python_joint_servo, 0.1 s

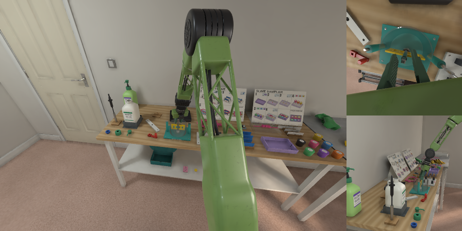R joints 3 34 114 10 15 -18, 839 -34 111, 30 3 -95, 9 -100 0, 32. Torso joints 536. Base. Head -12 33. Camera 29 176 718, 82 -17 -55, -21 -98 0
arm.servo_j([0.057, 0.586, 1.990, 0.170, 0.264, -0.310])
arm.gripper.move(0.032)
torso.move(0.536)
base.move(0.000, 0.000, 0.000)
head.move(-0.209, 0.576)

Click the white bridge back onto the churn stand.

arm.servo_j([0.054, 0.535, 1.976, 0.135, 0.327, -0.271])
head.move(-0.207, 0.576)
